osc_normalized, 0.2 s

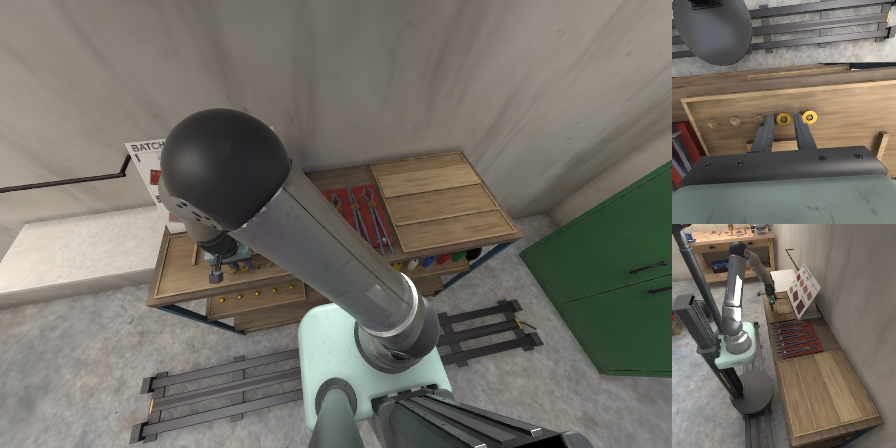R 305 368 37, 0 -1 -100, 0 100 -1, 28. Base. Camera 0 137 685, 52 -10 -85, -19 -98 0

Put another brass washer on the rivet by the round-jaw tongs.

[0.000, 0.001, -0.033, 0.000, 0.000, 0.000, 0.49, 0.000, 0.000, 0.000]
